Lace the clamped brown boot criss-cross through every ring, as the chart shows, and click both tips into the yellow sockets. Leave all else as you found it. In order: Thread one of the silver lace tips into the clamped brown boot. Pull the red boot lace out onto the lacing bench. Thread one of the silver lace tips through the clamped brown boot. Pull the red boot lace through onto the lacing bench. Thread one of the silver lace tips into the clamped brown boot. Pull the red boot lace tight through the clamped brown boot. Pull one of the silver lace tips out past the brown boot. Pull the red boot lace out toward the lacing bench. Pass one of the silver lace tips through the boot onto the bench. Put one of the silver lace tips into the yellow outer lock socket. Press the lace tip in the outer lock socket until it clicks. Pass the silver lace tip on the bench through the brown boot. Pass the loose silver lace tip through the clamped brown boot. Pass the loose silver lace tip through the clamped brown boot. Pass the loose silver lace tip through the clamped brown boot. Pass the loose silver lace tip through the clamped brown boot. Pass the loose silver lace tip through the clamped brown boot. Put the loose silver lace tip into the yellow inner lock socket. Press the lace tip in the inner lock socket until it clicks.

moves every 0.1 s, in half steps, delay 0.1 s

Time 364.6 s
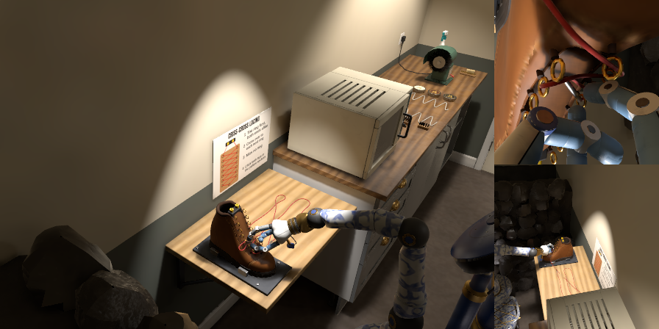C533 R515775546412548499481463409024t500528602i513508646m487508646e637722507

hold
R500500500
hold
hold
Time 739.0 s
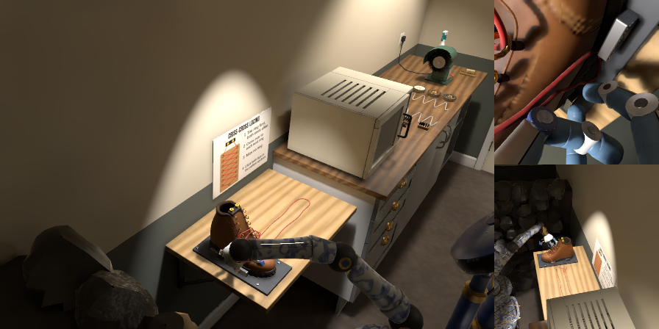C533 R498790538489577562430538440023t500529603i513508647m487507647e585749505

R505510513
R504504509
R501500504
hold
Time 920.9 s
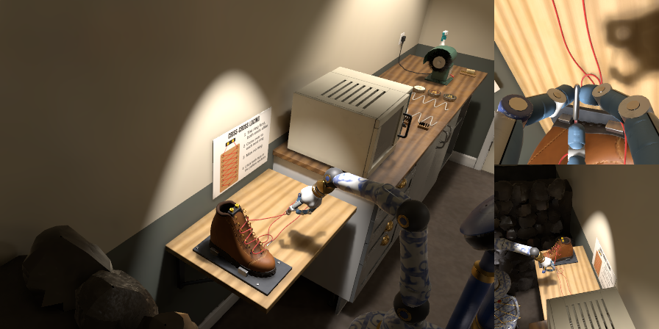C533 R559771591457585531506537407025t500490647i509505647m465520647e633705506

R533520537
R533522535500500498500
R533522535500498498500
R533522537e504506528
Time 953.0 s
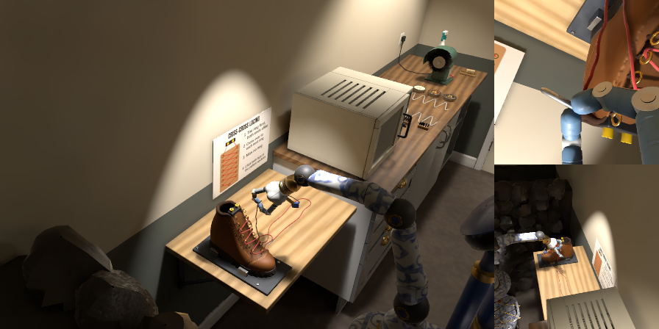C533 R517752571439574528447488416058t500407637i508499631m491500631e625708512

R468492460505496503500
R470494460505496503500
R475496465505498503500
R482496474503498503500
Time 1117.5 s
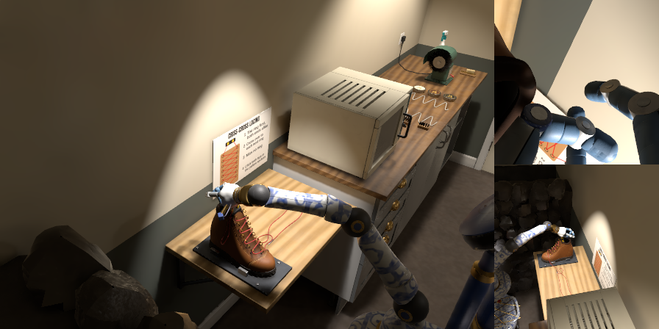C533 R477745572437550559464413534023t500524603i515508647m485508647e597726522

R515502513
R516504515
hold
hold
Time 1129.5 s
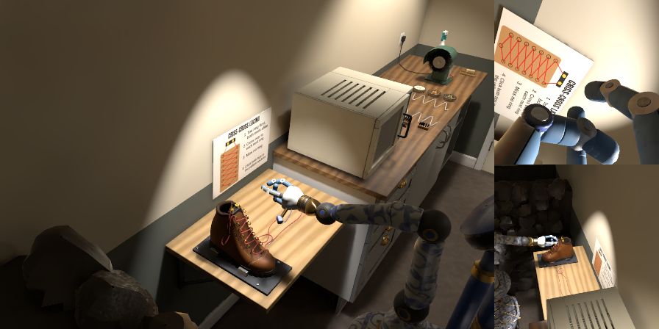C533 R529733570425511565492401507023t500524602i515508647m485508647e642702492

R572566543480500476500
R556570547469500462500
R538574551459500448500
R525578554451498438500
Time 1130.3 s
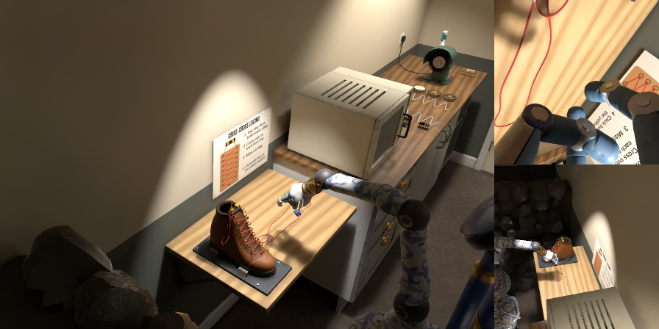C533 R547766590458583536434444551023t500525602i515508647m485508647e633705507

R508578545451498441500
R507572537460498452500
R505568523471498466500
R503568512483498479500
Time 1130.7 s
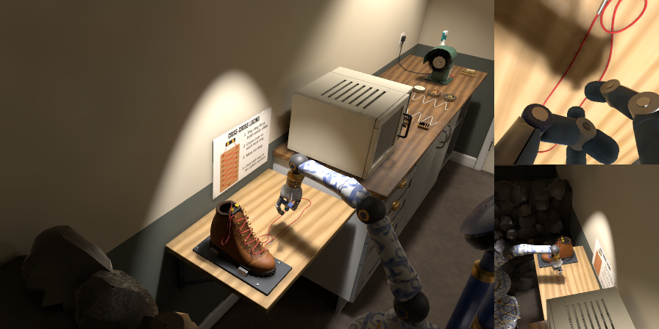C533 R550782599494600506421492561023t500524602i515508647m485508647e611724534

R501564504492500492500
R500562500
R500552500500500500500
R500534498
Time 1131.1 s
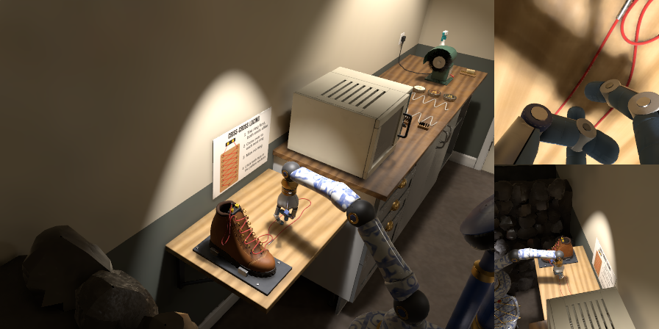C533 R550795599500600500421500561023t500525602i515509647m485508647e606732541

R500516500
R500506500
hold
hold
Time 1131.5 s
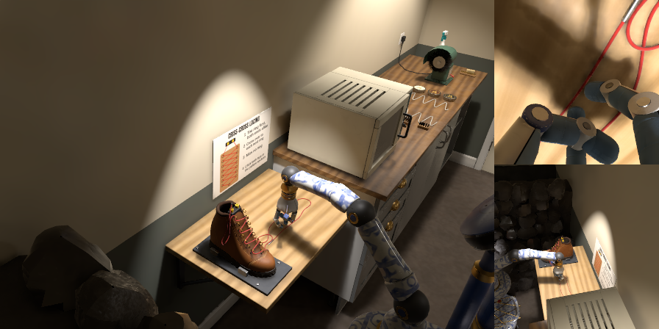C533 R550799599500600500420500561023t500524602i515509647m485508647e606732541

Rt500501500i496498500m504498500
Rt500503500
Ri496498500m504498500
Rt500503500i496498499m505498499
Ri497498500
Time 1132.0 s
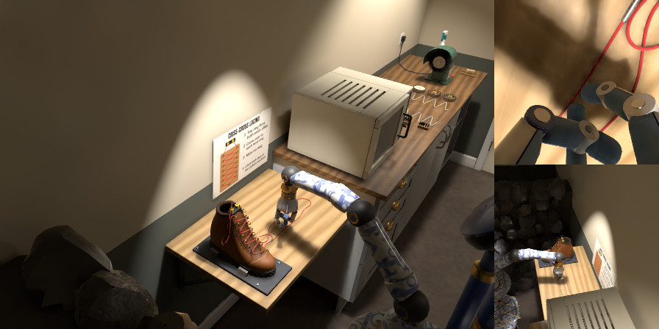C533 R550799599500600500420500560020t500527602i511507647m488506647e606732540

hold
hold
Rt500500499
Rt500499499
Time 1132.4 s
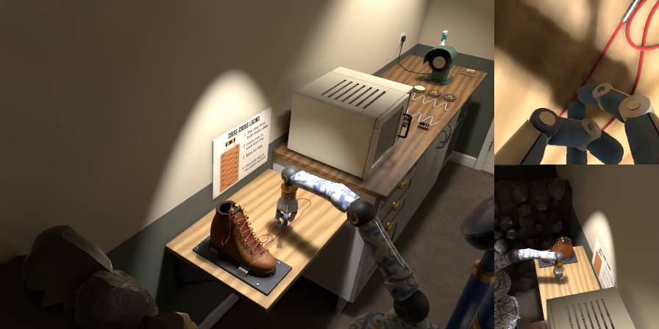C533 R550799599500600500420500560016t500528601i509505647m492505646e606732540

hold
Rt500499499
Rt500499498
Rt500500498
R500504502
R501510506500502500500
R502516510500504500500t500500501
R502518510t500500502
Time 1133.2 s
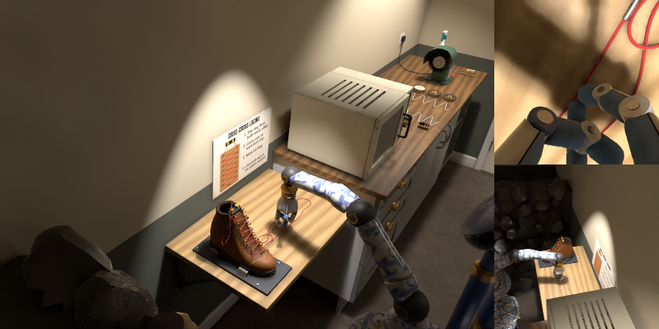C533 R550800600500600500421500561016t500528599i509505647m492505646e606733541

R501516506500502500500t500500501
R500512502t500500498
R500508500
hold
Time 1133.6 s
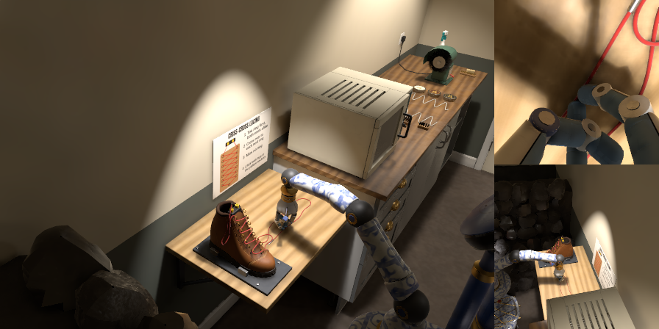C533 R550803601500600500422500562016t500527600i509505647m492505646e605734542

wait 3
Rt500500501
R500502500
R500504500t500500502
hold
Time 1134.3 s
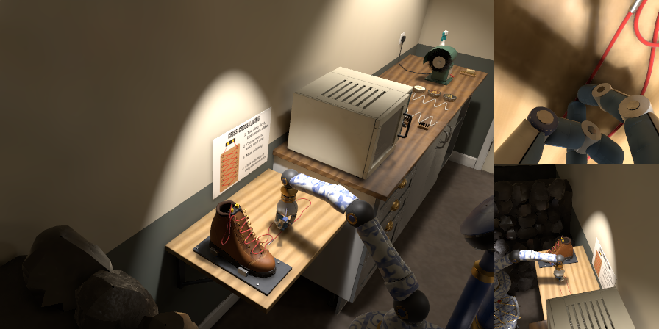C533 R550804601500600500422500562016t500527599i509505647m492505646e605734542

R502502500t500500499
R502504500
R500500500
Rt500499499
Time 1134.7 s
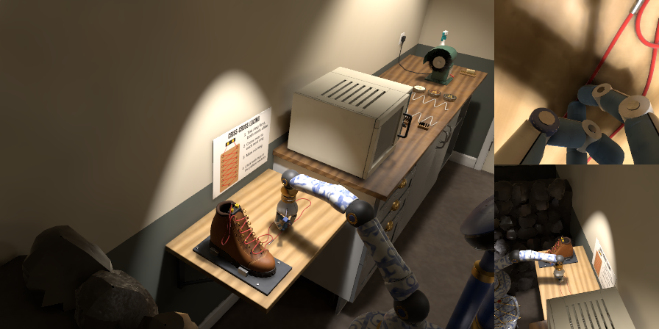C533 R551804601500600500422500562016t500527599i509505647m492505646e605734542

hold
Rt500500501
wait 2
R507500503t500501502
R512500507t500501501
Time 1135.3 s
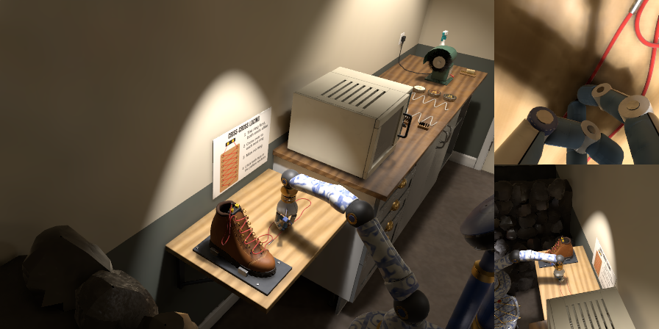C533 R551804601500600500422500562015t500527599i509505647m492505646e605734542

R516500509t500500498
R516500509t500499499
R521500510t500499499
R526500513t500499499
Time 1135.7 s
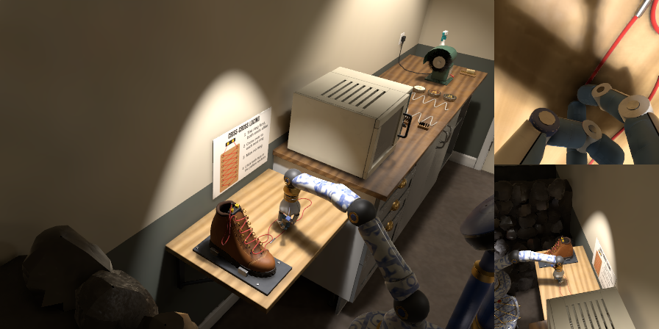C533 R554804603500600500422500562015t500527599i509505647m492505646e607733542

R529500512t500500499
R529500512
R529500512t500501501
R531500511
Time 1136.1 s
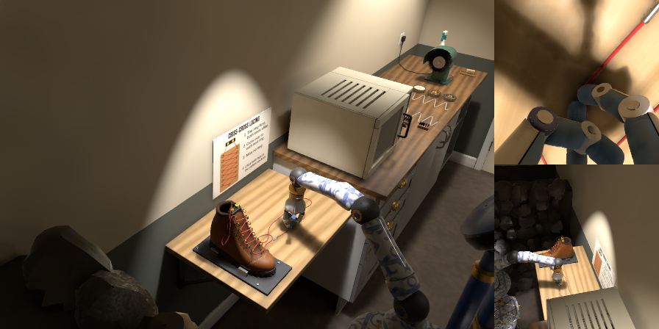C533 R560804605500600500422500562015t500527598i509505647m492505646e610731543

R531500511t500501502
R531500511
R529500512t500499499
R529500512t500499499
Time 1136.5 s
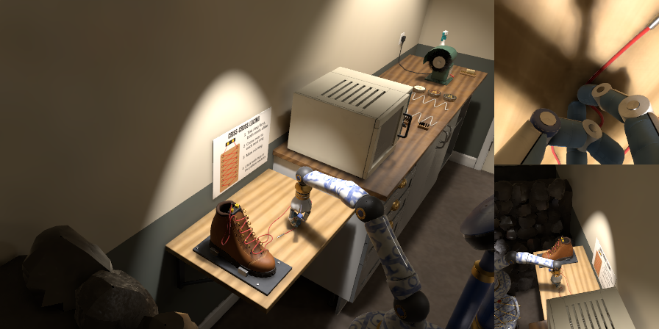C533 R566804608500600500422500562016t500528600i509505647m492505646e613730543

R531500511t500499499
R531500511t500500499
R531500511
R529500512t500501500
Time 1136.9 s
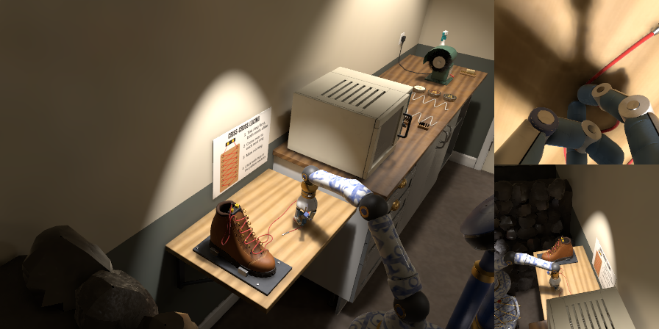C533 R572804610500600500422500562015t500527598i509505647m492505646e616728543

R527500510t500500501
R523500509t500500502
R516500507t500500502
hold
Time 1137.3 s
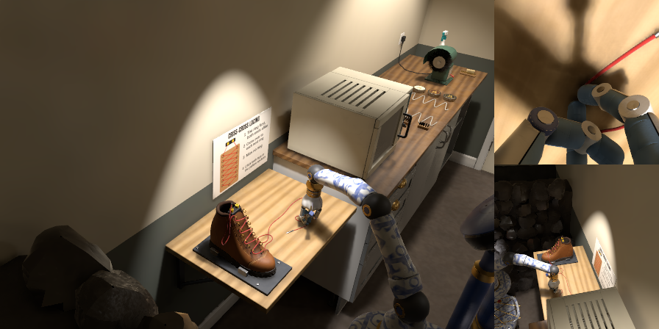C533 R578804612500600500422500562016t500528599i509505647m492505646e619727544

Rt500499498
Rt500499499
R500498498t500499499
R500490500t500500499
R500478500
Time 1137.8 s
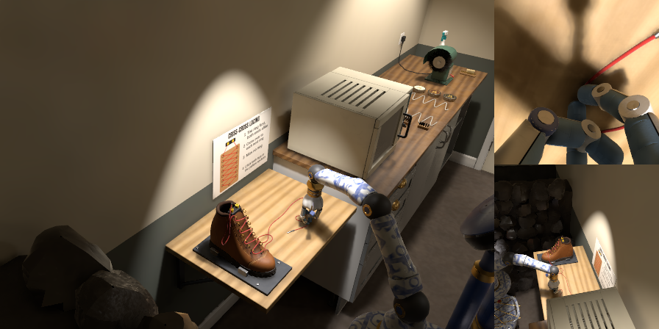C533 R578804612500600500422500562015t500527599i509505647m492505646e619727544

R500462500t500501500
R498448500
R498440500t500500502
R500442500t500500502
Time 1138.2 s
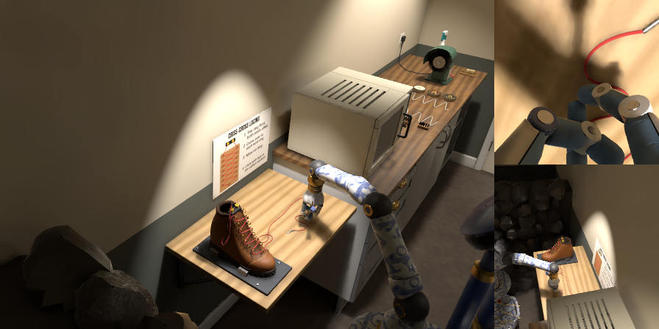C533 R578797612500600500422500562016t500528599i509505647m492505646e619726543

R500456500
R500470500t500500498
R500484500t500499498
hold
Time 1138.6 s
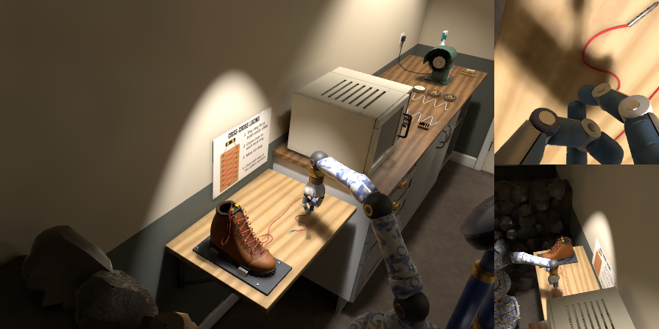C533 R578787613500600500422500562016t500527600i509505647m492505646e619726543

Rt500500499
hold
R500500500500502500500t500501500
R498500499499510502500t500500501
R493502496499518502500t500500502
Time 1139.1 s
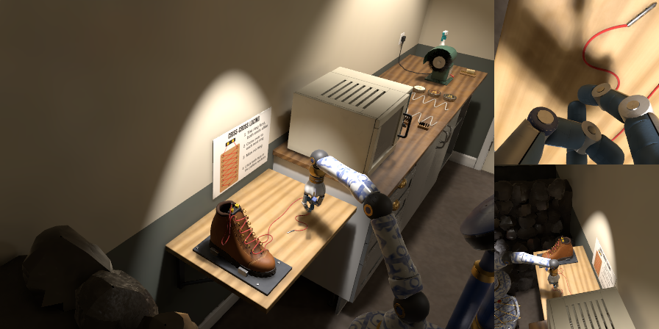C533 R578786612500600500422500563015t500527598i509505647m492505646e619726543

R488504493499536502500t500500502
R481504488497554505500
R476504483496572507500t500500498
R470506478493584506500
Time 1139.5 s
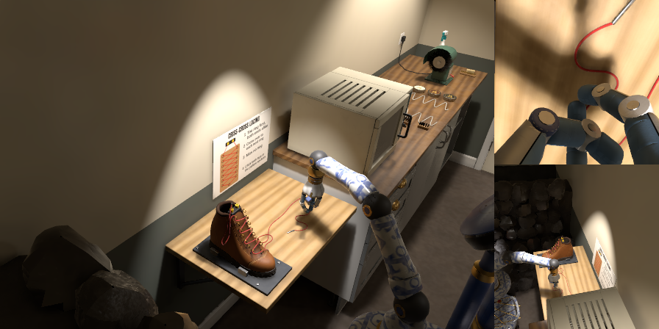C533 R575787611498600499440500580016t500527600i509505647m492505646e618726542

R468506477491592506500
R468506477489596507500
R470506476487596505500
R468508477486596503500t500500501
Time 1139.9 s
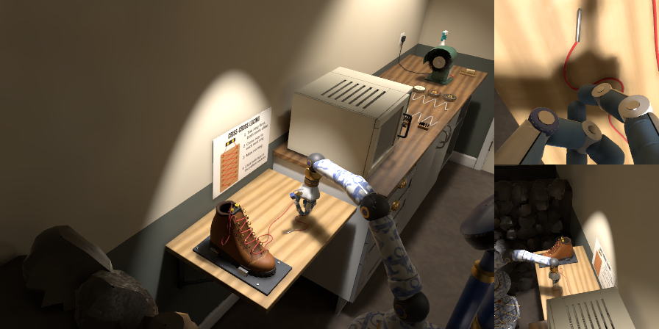C533 R569788606492600496499504600015t500527598i509505647m492505646e616725539

R468508477484594504500
R470506476484590502500t500500502
R473504482484580502500
R476504485488566501500
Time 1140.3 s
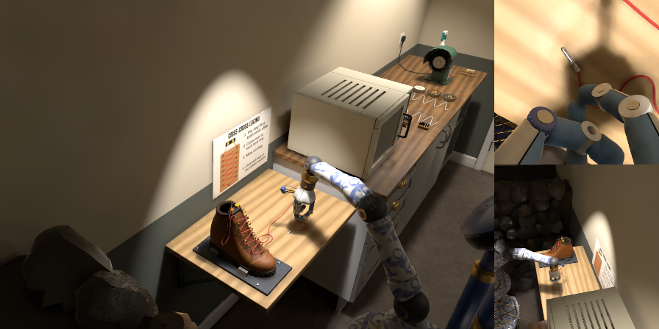C533 R562790601485599492561515578016t500527599i509505647m492505646e613724537

R485504489492546500500t500500499
R490502492494526499500t500499498
R498500499496512501500
Rt500500499
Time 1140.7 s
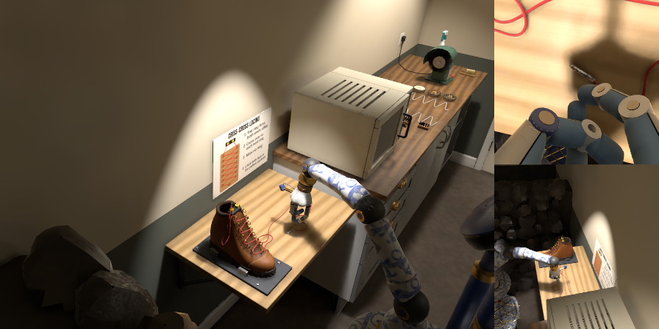C533 R558791599482598490584520550015t500527599i509505647m492505646e611724535

hold
hold
Rt500490518i494497490m505497491
Rt500469532i500500489m500500490
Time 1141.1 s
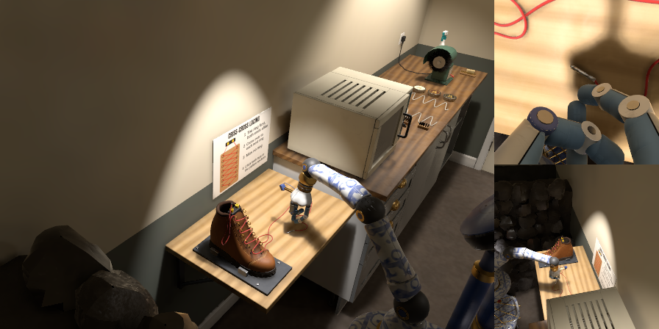C533 R558791599482598490585521549015t500527598i509505647m492505646e611724535

Rt500463530i504503490m496502490
Rt500465519i509506494m490506494
Rt500473508i512508496m487508496
Rt500479505i513508497m487508497
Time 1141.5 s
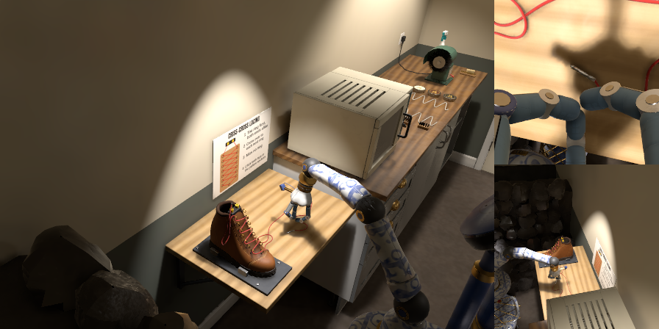C533 R558791599482598490585521549010t500489630i512507635m488506635e611724535

Rt500481504i516510503m484510503
Rt500483509i517510509m482511511
Rt500479513i516509511m482511513
Rt500479511i518510509m485509508
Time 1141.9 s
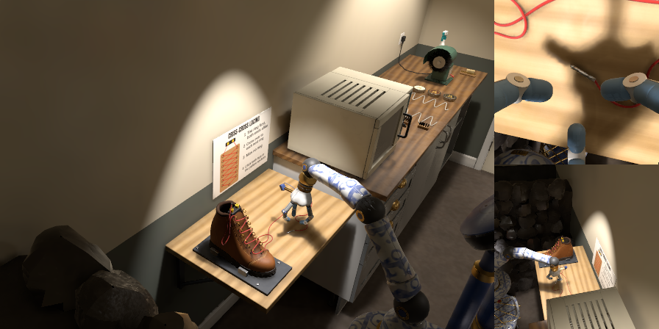C533 R558791599482598490585521549054t500466638i530518640m469518640e611724535

Rt500481506i515508504m483510504
Rt500483501i517510502m483510501
Rt500483499i517510500m483510500
Rt500481500i518510501m483510500
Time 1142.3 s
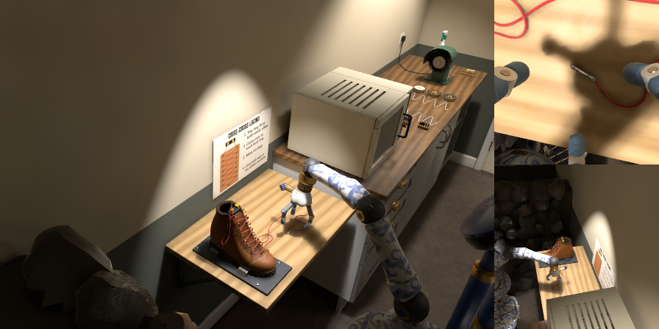C533 R558791599482598490585521549100t500442647i549528646m449530647e611724535

Rt500479500i518511500m485509500
Ri511506501m491505501
Ri507504500m493504500
Rt500499500i503502500
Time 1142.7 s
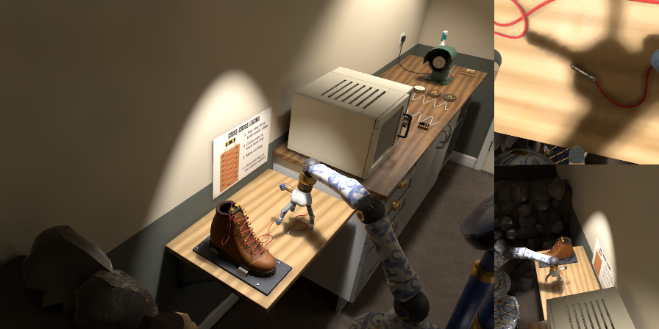C533 R558791599482598490585521549142t500419647i569540647m432539647e611724535

Rt500499500
Rt500502500i499500500m501499500
Rt500511500i493496500m506496500
Rt500512500i490494500m510494500
Rt500511499i491495499m509495499
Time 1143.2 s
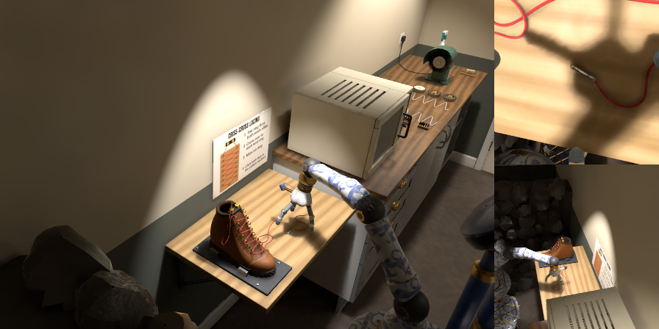C533 R558791599482598490585521549142t500421647i569540647m431540647e611724535

Rt500507499i491495499m509495499
Rt500506500i491495500m509495500
Rt500505500i490494500m510494500
Rt500505500i489494500m510494500
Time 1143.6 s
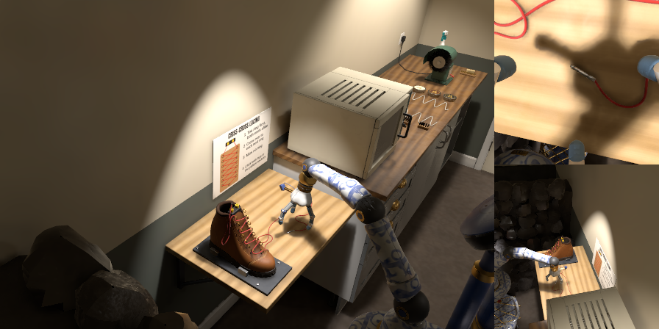C533 R558791599482598490585521549116t500434646i557533646m443533647e611724535

Rt500506500i490494500m510494500
Rt500507500i490494500m510494500
Rt500508500i490494499m510494499
Rt500508500i490494496m510494496
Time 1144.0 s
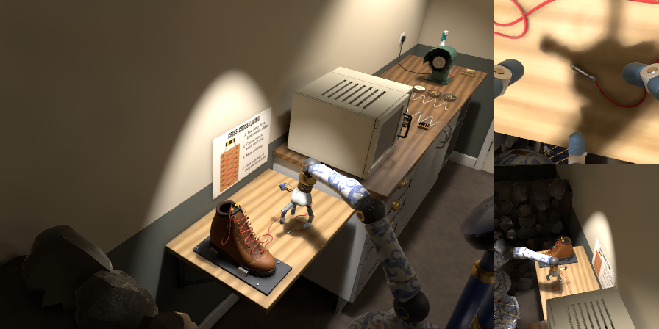C533 R558791599482598490585521549093t500441647i545526647m455526647e611724535

Rt500508500i490494491m510494491
Rt500508500i489494487m511494487
Rt500510498i490494490m511494490
Rt500512492i490494494m510494494
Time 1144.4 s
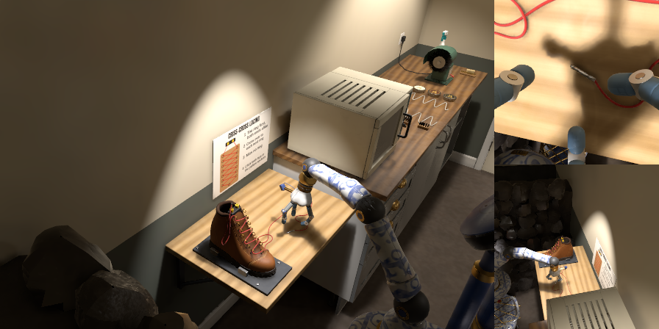C533 R558791599482598490585521549066t500451647i532518639m468518639e611724535

Rt500512489i490494498m510494498
Rt500512488i491495499m509495499
Rt500511493i495497500m505497500
Rt500508497i495497500m505497500
